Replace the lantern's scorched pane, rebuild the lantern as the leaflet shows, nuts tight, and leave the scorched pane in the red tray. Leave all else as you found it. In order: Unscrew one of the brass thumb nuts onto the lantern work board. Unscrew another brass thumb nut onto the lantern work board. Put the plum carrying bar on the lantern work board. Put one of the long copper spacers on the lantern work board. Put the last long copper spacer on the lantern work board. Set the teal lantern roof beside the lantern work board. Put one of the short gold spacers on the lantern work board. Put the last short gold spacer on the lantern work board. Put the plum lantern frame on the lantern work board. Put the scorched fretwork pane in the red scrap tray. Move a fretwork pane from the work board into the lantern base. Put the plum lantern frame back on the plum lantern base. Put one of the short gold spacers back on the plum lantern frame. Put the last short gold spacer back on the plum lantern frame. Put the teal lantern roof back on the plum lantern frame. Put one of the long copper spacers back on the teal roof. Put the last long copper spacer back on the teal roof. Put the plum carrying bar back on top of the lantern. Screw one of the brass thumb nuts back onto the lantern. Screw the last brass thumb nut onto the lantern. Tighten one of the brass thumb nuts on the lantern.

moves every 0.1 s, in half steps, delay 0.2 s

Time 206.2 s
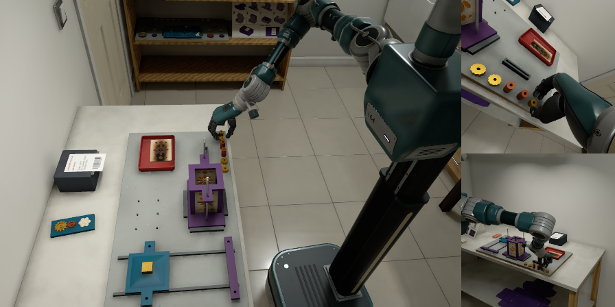C546 R507717483499600501400499490023t515527624i523566625m506566625r490540566l479539560e577616531

R504508500i500496500m500495500
Rt500504500i500496500m500494500
Rt500504500i500496500m500495500
Rt500504500i500496500
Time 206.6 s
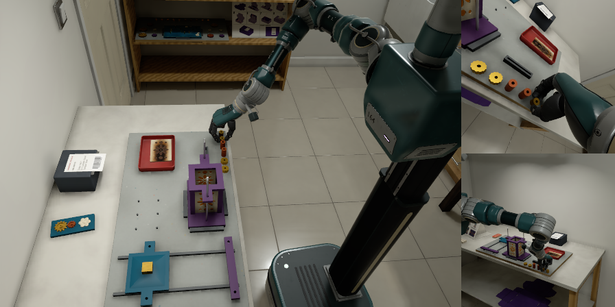C546 R507719484499600501400499490013t515532624i524562625m506560626r490540566l479539560e576617530

Rt500501500i499500500m500499499
Rt501505498i499499499m500497498r500500499l500500499
Rt501510496i499497498m500495497r500500497l500500497
Rt501512496i499495498
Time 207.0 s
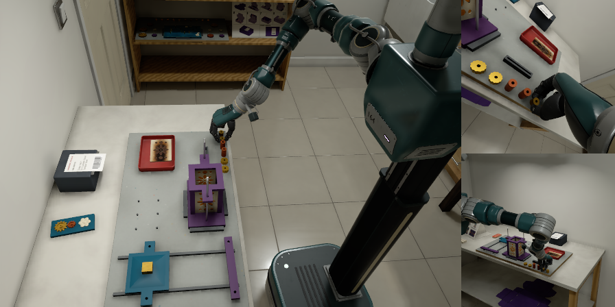C546 R507719484499600501400499490011t515533625i523560625m506558625r490540566l479539560e576617530

R502496498t500510497m500495498r500500497l501500497
R502490498r500500497l501501497
R502470496r500500497
R501444494r500500497l500500498
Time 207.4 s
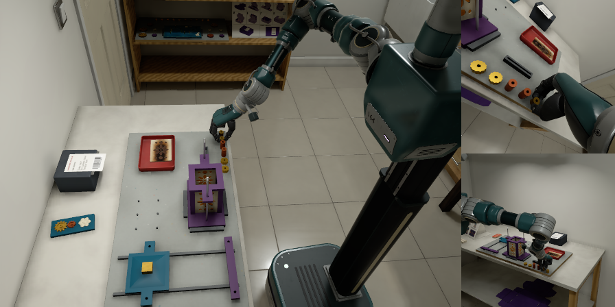C546 R507718484499600501400499490009t515535624i523560625m506558625r490540562l479540556e576616530

R500416484r500500497l500500498
R497400472
R496396456498500498500r500501498l500501498
R495400444
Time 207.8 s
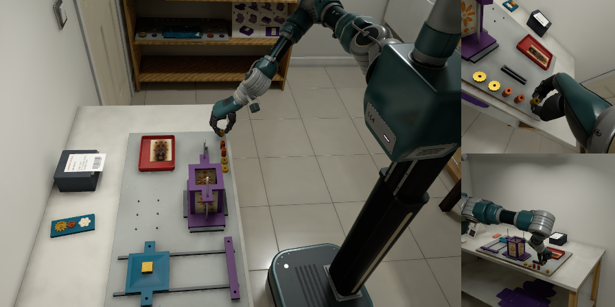C546 R507703481499600501400499490009t515535624i523560625m506558625r490540558l479540553e581611532

R493406430
R490414421r499501499l500501499
R489422411
R489430405e432522478
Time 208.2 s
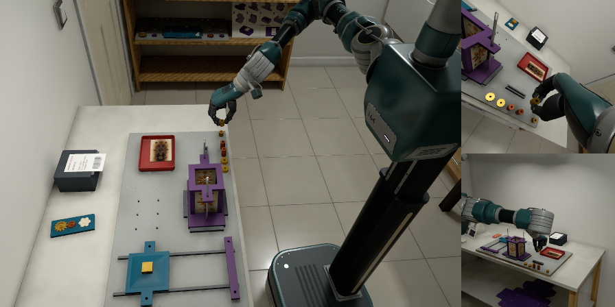C546 R505684468500600500400500491009t515535624i523560625m506558625r490541557l479541552e579610532

R488438401r500502499
R486444397
R490454392
R489458391
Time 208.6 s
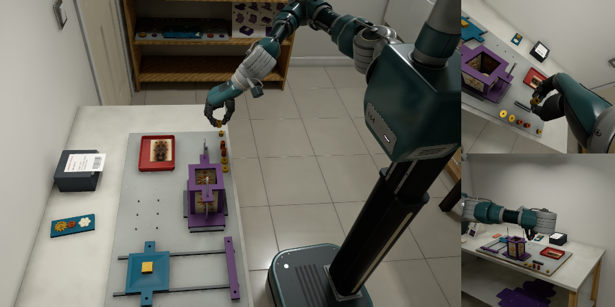C546 R503671448500600499400500491009t515535624i523560625m506558625r490543556l478542551e563615526

R487462389e396516424
R487468387e399510415
R487474385
R489482385
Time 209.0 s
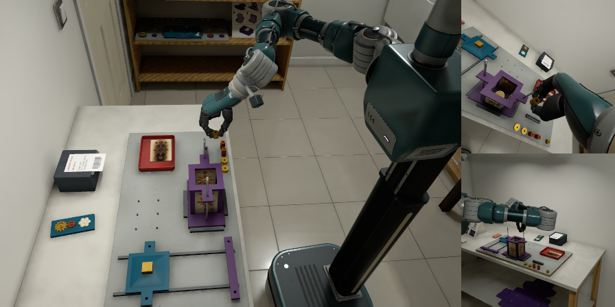C546 R500664426500600499400500491009t515535624i523560625m506558625r490543556l478542551e542619510

R489488387
R489496391e438508397
R491506406500500502500e453504412
R494518434e472508438
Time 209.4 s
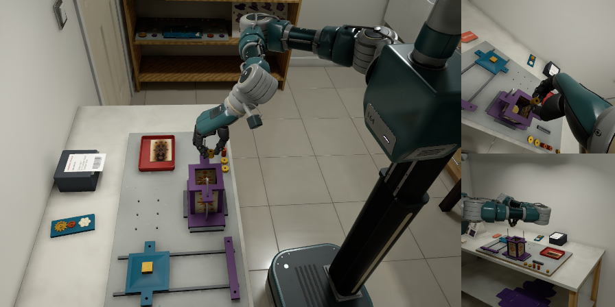C546 R498661403501600499400501491009t515535624i523560625m506558625r490543556l478542551e527622488

R499520464e489514467
R501512486
R502504496
hold
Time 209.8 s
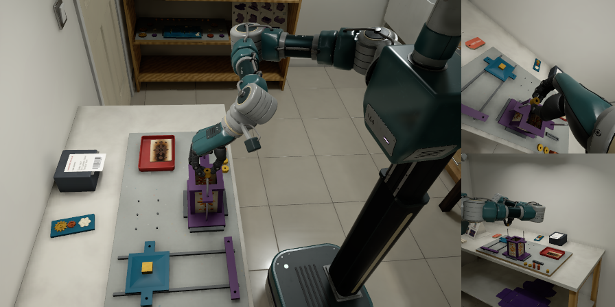C546 R496665394500600500400500491009t515535624i523560625m506558625r490543556l478542551e523623480

hold
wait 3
R506502499502500502500
R506504497502500504500
R506508497502500504500
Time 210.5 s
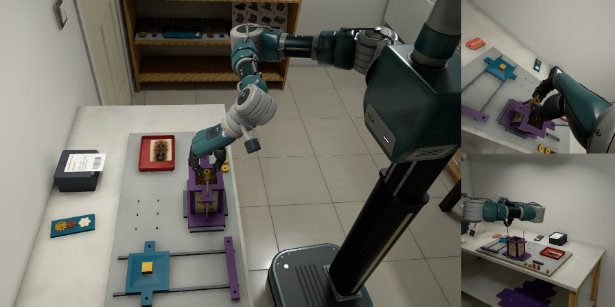C546 R496665394500600500400500490009t515535624i523560625m506558625r490543556l478542551e523623479

R504508498
R504508498
hold
R502502498
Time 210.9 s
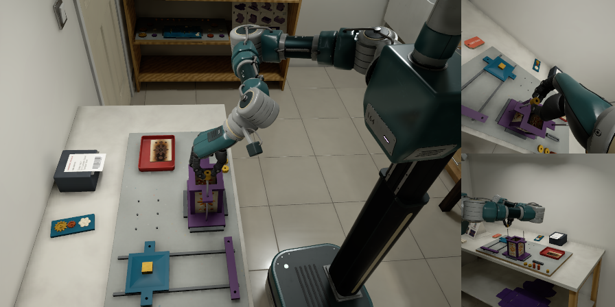C546 R497666394498600501400498491009t515535624i523560625m506558625r490543556l478542551e523624479

hold
hold
hold
R504516500
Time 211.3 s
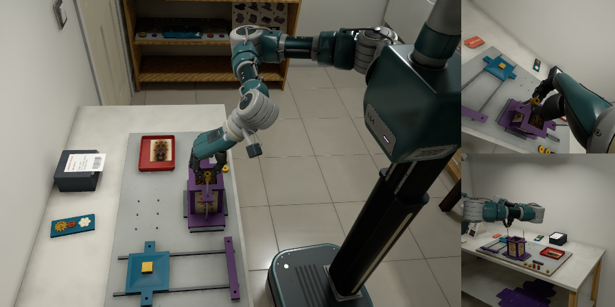C546 R497667394498600501400498491009t515535624i523560625m506558625r490543556l478542551e523625479

R504532500
R504544500
R504544498
R504548498
R504548498
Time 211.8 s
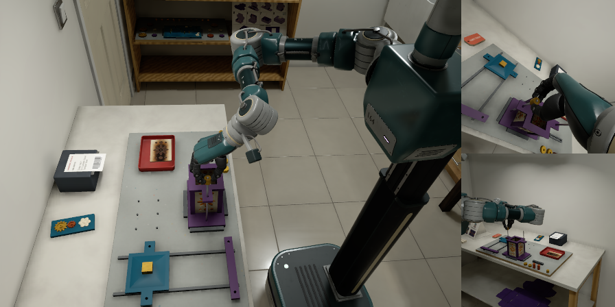C546 R497673394498600501400498491009t515535624i523560625m506558625r490543556l478542551e524629479

R504546500e506516501
R504540498
R504528500
R504516498
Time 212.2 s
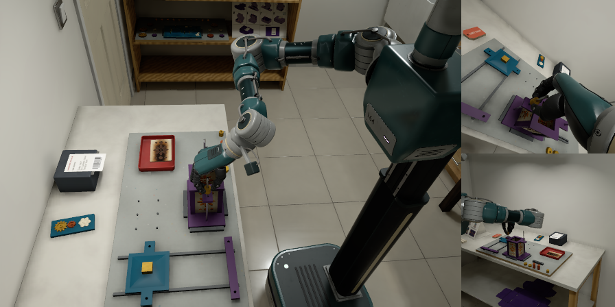C546 R497683394498600501400498491009t515535624i523560625m506558625r490543556l478542551e525632479

hold
hold
hold
Rt500504499i500498500m500497499
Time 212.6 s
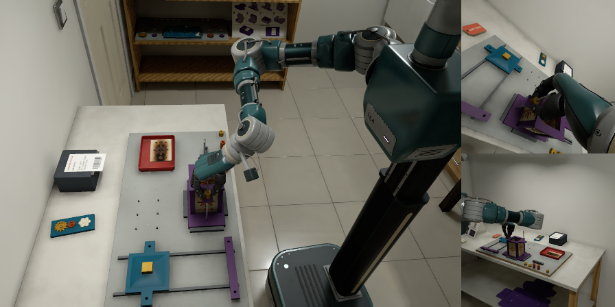C546 R497686394498600501400498491009t515535624i523560625m506558625r490543556l478542551e526634479

Rt500499500i500499500m500499500
Ri500501500m500501500
R502500500t500498500i500502500m500502500
Rt500498500
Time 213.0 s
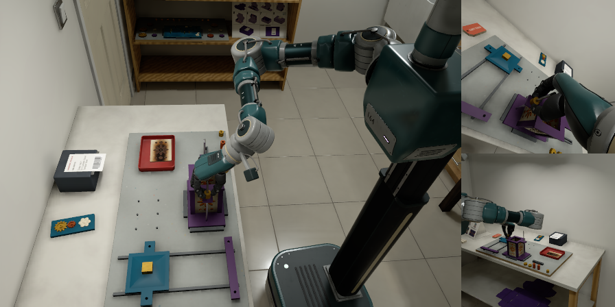C546 R497686394498600501400498491012t515533624i524562625m506559626r490543556l478542551e526634479

hold
Rm500501500
hold
R502490498t500498500i500503500m500503500
R502474498
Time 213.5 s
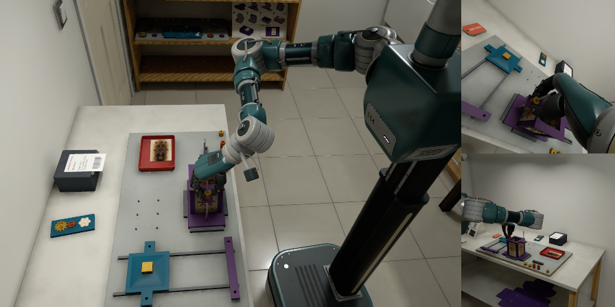C546 R497686394498600501400498490015t515532624i524563625m506561626r490543556l478542551e526634479

R502452500t500498500i500502500m500504500r500498504l501498502
R500430502t500498501r500499504l500498505
R497410510r500498507l500499504e493456513
R494396521t500499500l500499502e494440523
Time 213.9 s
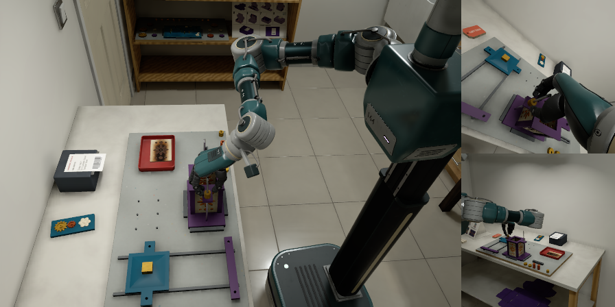C546 R497680394498600501400498491020t515530624i524566625m506564626r490542558l479540552e525630480

R488394539r500500503l500500502
R483400556r500500502
R479416574r500500502
R477436591l501500502
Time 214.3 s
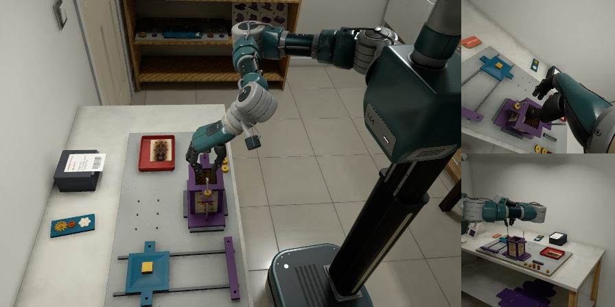C546 R495659400498600501400498491022t515528624i524566625m507565626r490541564l478539556e525619487

R476458603r500500501
R480478610500502498500r500500501e569486592
R487498612l500500501e579488593
R495514613
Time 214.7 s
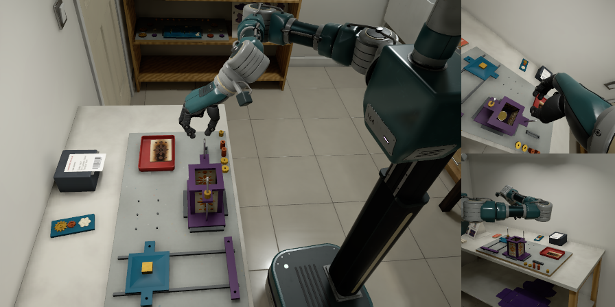C546 R489648419498600501400498491022t515528624i524566625m507565626r490540565l479540558e536614504

R503530612500500500500
R510538608
R518548605
R524554600500500500500
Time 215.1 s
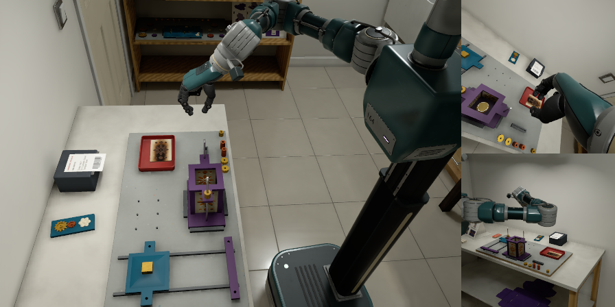C546 R488650440499600500400499491022t515528624i524566625m506565626r490540566l479540559e549613516

R527562596
R533568589500500498500
R536574583
R538578579
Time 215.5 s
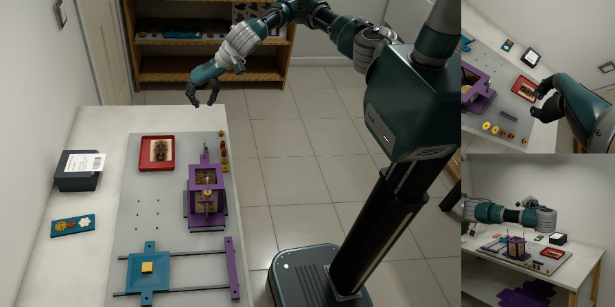C546 R492663463499600500400499491022t515528624i524566625m506565626r490540566l479540559e573611530

R539584573
R539588567
R536594559
R533598551
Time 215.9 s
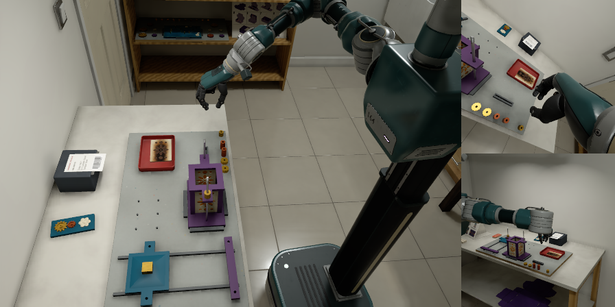C546 R498677477499600500400499491022t515528624i524566625m506565626r490540566l479540559e583608533

R530602541
R523606532
R516594521
R509574509
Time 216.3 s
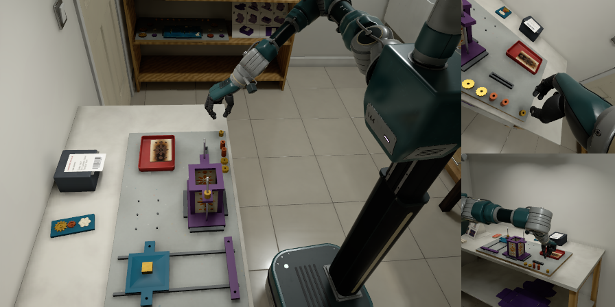C546 R505700490500600500400500491022t515528624i524566625m506565626r490540566l479540559e585608533

R506546501
R504522500
R502506498
R500500498
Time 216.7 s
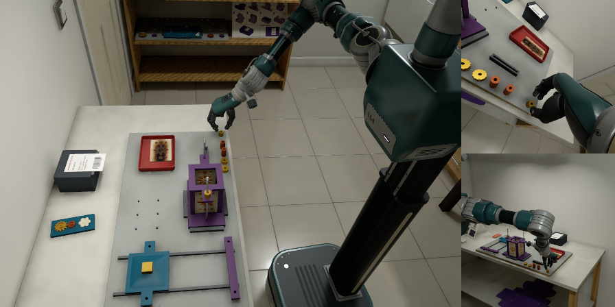C546 R506713492500600500400500491022t515528624i524566625m506565626r490540566l479540559e581612532

R502500498
hold
hold
hold
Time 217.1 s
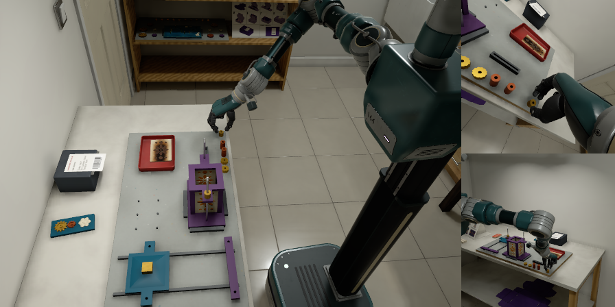C546 R506715492500600500400500491022t515528624i524566625m506565626r490540566l479540559e580612532

R502506500
R502514500
R502518498
R502516498t500502500i500497500m500496499
R502512498t500504500i500495500m500494499
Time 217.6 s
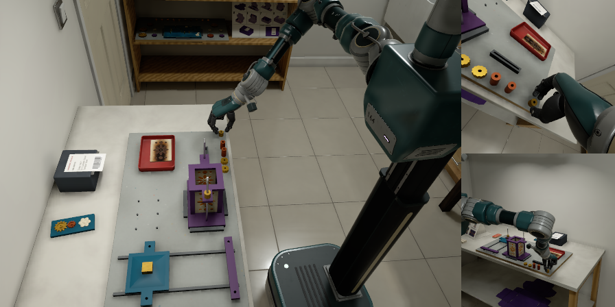C546 R506717492500600500400500491022t515528624i524566625m506565626r490540566l479540559e579613532

R502508498t500504500i500495500m500494500
Rt500504500i500495500m500495500
Rt500504500i500495500m500496500
R502498500t500502499i499499499m500499499
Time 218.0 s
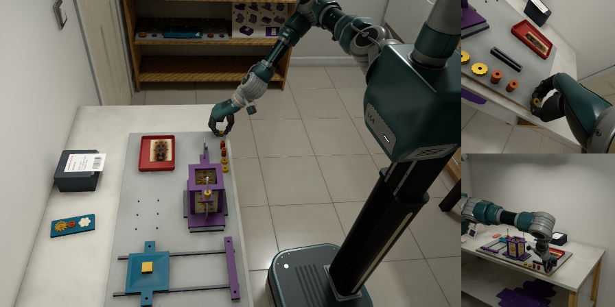C546 R506719492500600500400500491013t515532624i524560626m507559626r490540566l479540559e578615531

Rt501507497i499498498m500498498r500500497l500500498
hold
Rt501506498r500500497l501500497
Ri499496499r500500497
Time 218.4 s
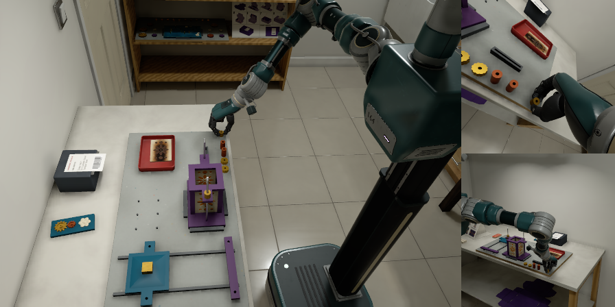C546 R506719492500600500400500491011t515534623i524560625m507559625r490540564l478540558e578614531

R502496498r500500497l501501498
R502490498t500505499r500500497l500501498
R501472494
R498450484r500501497l500500498
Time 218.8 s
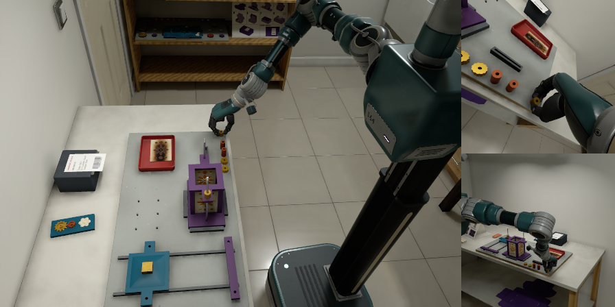C546 R506718492500600500400500491011t515533623i523560625m507559625r490540561l479540555e579614531

R495430466
R491418449t501506499l500501498
R488414435
R485418427r499501499
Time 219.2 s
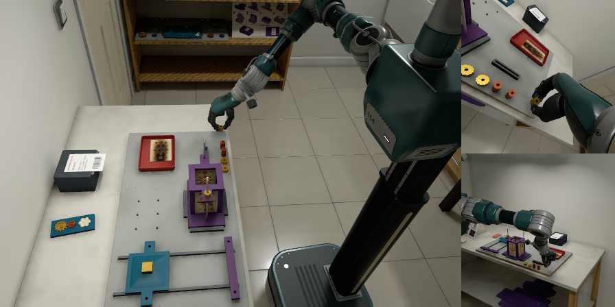C546 R505706486499600500400499491011t514533624i523560625m507559624r490541558l479541553e582611532

R485422423t501507498m499497499l500500499
R484424419t501506498r500501499
R484426417r500501499e459512490
R484430415e446510483
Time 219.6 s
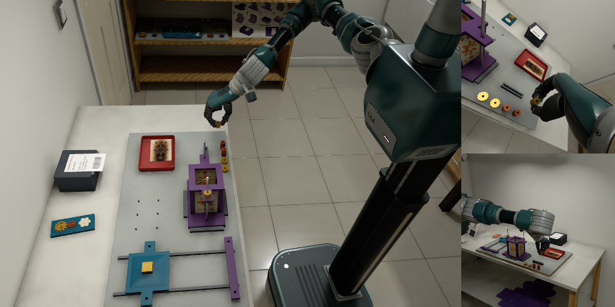C546 R502690471499600500400499491010t515534624i523560625m506558624r490542557l478541551e578612531

R482432415m500498500
R482434413
R481436411
R483438407
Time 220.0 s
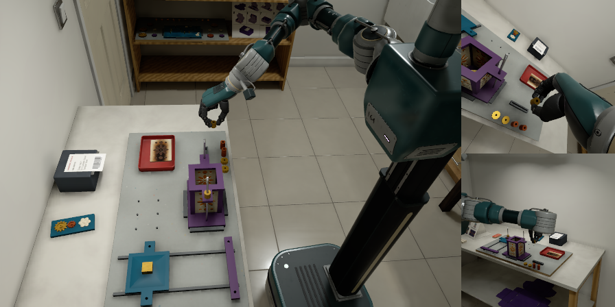C546 R498676454499600500400499491010t515534624i523560625m506558625r490543556l478541551e566614527

R483446409
R484454415e425500451
R487472431
R491492453500500500500
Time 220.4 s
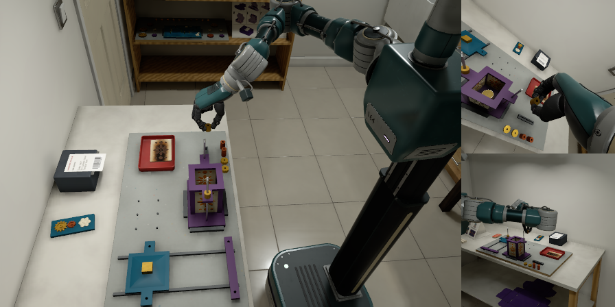C546 R494665436500600500400500491010t515534624i523560625m506558625r490543556l478541551e549616517

R498506474
hold
R502504498
hold
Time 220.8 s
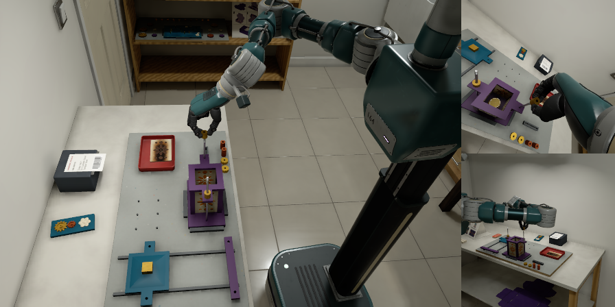C546 R493664430500600500400500491010t515534624i523560625m506558625r490543556l478541551e544617512

hold
hold
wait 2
R506500495504500504500
R505502493507500505500
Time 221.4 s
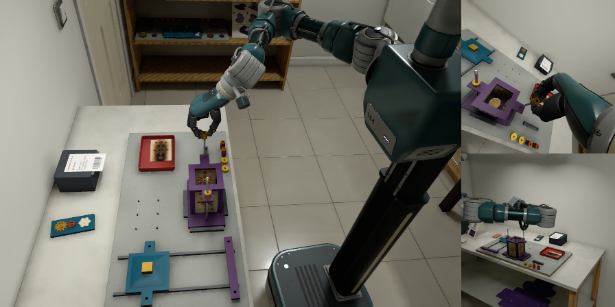C546 R493665430500600500400500491010t515534624i523560625m506558625r490543556l478541551e544617512

R505506493506500503500
R504510498
R504508500
R504504500
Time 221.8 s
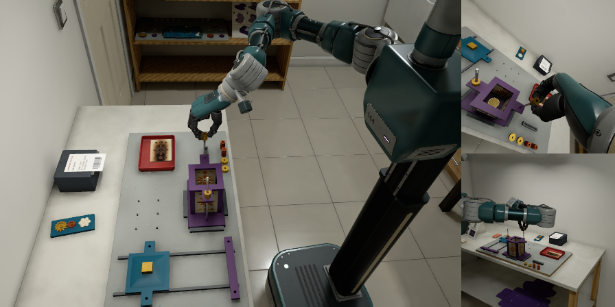C546 R493666429498600503400498491010t515534624i523560625m506558625r490543556l478541551e542618510

hold
R502500498
hold
Rt500505499m500498499
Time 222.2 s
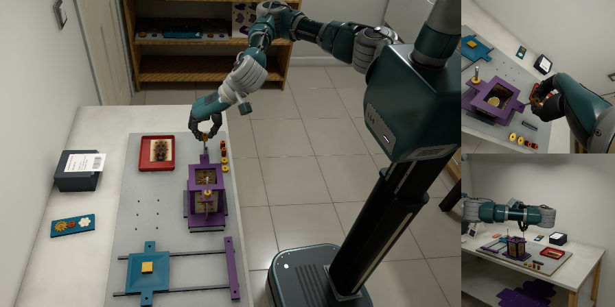C546 R493667430498600503400498491010t515534624i523560625m506558625r490543556l478541551e542618510

hold
R504508498
R504524498
R504538498
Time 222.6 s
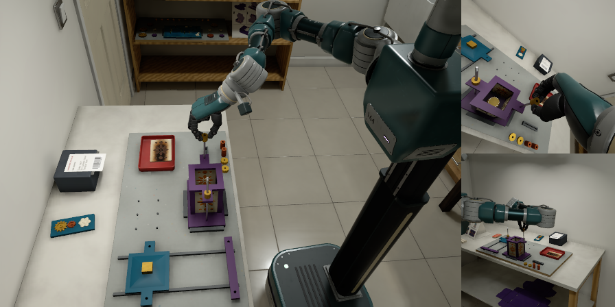C546 R493667430498600503400498491010t514534624i523560625m506558625r490543556l478541551e542618510

R504544500
R504546500500500502500
R504546498
R504546498
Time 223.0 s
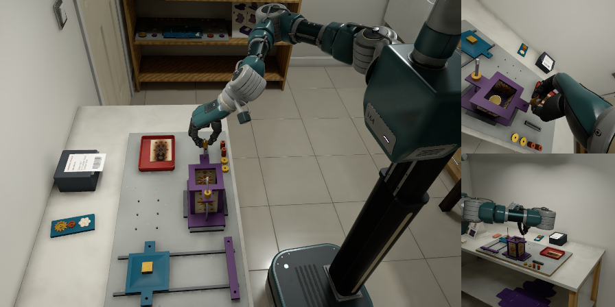C546 R493676430497600503400498491010t514534624i523560625m506558625r490543556l478541551e543622510

R502544498
R502536500
R504522500
R502508498
